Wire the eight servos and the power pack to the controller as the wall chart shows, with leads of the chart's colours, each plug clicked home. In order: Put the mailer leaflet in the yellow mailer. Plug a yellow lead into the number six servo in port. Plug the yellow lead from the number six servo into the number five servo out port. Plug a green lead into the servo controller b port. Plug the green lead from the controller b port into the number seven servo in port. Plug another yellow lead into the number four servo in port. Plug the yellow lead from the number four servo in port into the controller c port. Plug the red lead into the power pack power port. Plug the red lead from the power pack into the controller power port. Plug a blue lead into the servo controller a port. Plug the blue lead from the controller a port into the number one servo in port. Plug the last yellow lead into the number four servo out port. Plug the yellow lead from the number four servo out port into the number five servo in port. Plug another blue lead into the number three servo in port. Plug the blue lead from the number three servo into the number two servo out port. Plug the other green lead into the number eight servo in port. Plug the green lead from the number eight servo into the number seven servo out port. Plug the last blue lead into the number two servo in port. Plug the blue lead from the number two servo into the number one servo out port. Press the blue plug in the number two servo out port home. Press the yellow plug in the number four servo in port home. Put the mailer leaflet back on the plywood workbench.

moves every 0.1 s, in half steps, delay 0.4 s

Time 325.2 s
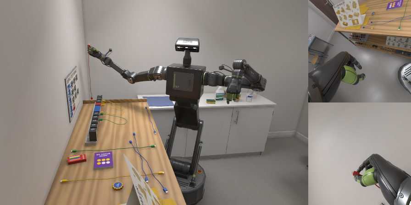C520 R363552743476448418417468545002t517534625i516558625m506545563r490543556l478542551e454621745 L617609565508597522546477586007t515469625i516438626m506456574r490460565l478461559e681594610

R508466483492492502500
R506484489496498500500
R506494493
R504498494
hold
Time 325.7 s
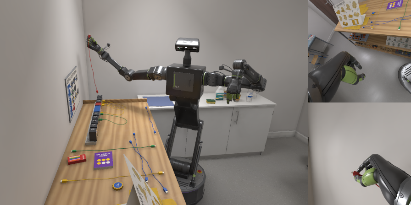C520 R366533737491433426411472536002t517534625i516558625m506545563r490543556l478542551e450615741 L618609565508597522546477586007t515469625i516438626m506456574r490460565l478461559e681594610

hold
hold
hold
R504496498
hold
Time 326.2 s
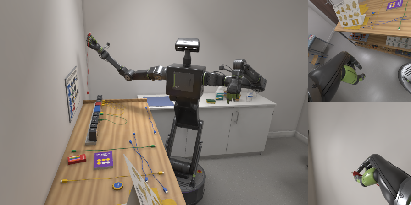C520 R366532736491432427411473536002t517534625i516558625m506545563r490543556l478542551e450615741 L617609565508597522546477586007t515469625i516438626m506456574r490460565l478461559e681594610

hold
R503498497
hold
hold
hold
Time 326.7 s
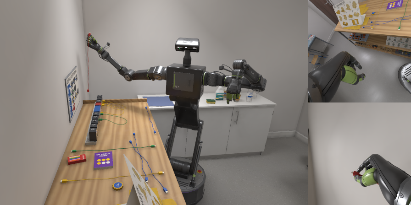C520 R367532736491432427411473537002t517534625i516558625m506545563r490543556l478542551e450615741 L617609565508597522546477586007t515469625i516438626m506456574r490460565l478461559e681594610

hold
hold
hold
hold
B502502499
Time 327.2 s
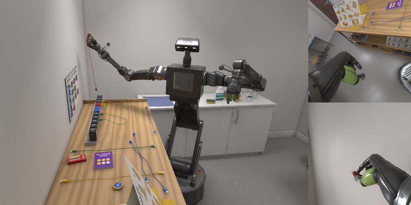C520 R367532735491432427411473537002t517534625i516558625m506545563r490543556l478542551e450616741 L617609565508597522546477586007t515469625i516438626m506456574r490460565l478461559e681594610

B508507496
R505496496 B516514491
R506494489501500502500 B523520487
B530526483
B536531480
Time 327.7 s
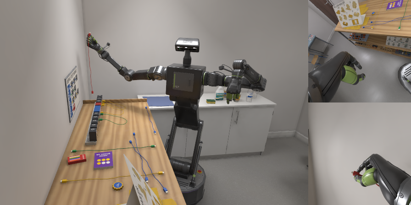C520 R367533736491432427411473537002t517534625i516558625m506545563r490543556l478542551e450616741 L617609565508597522546477586007t515469625i516438626m506456574r490460565l478461559e681594609

B541535477
B546539475
B549542472
B552544471
B553544471
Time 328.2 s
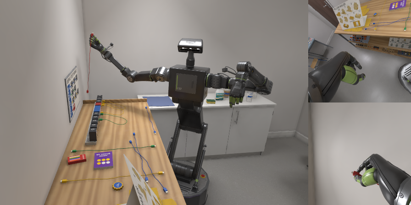C520 R375532729488432428413472541002t517534625i516558625m506545563r490543556l478542551e459616730 L617609545509597522551477583007t515469625i516438626m506456574r490460565l478461559e682594587

B553545471
B552544471
B550542472
B546539474
B542536476
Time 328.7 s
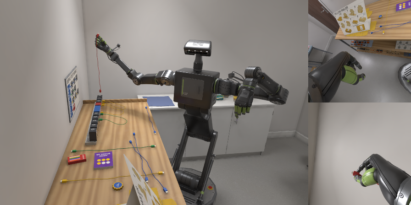C520 R392532714480432429418472551002t517534625i516558625m506545563r490543556l478542551e476616703 L611609504511597521560477577007t515469625i516438626m506456574r490460565l478461559e680594533

B537532479
B531527482
B525521486
B518515490
B510509495
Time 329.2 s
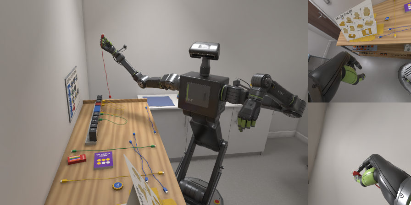C520 R403532700473432432423472558002t517534625i516558625m506545563r490543556l478542551e485616685 L603609472513597520566477571007t515469625i516438626m506456574r490460565l478461559e675594500

hold
hold
hold
hold
hold
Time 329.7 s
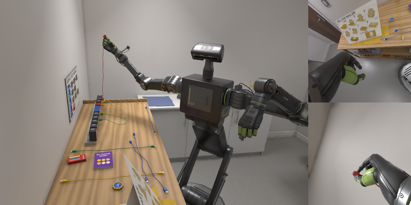C520 R409532692470432433426472561002t517534625i516558625m506545563r490543556l478542551e490616674 L597609455514597519570476568007t515469625i516437626m506456574r490460565l478461559e671594480

hold
hold
hold
hold
hold
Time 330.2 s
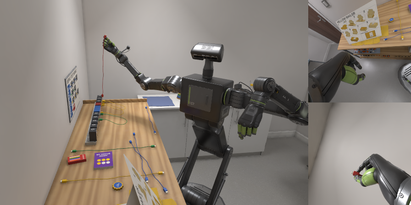C520 R409532694470432433426472561002t517534625i516558625m506545563r490543556l478542551e490616674 L597609456514597519570477568007t515469625i516437626m506456574r490460565l478461559e671594480

R504498494
R505498487
R506498480
R508498470
R511498462504496500500
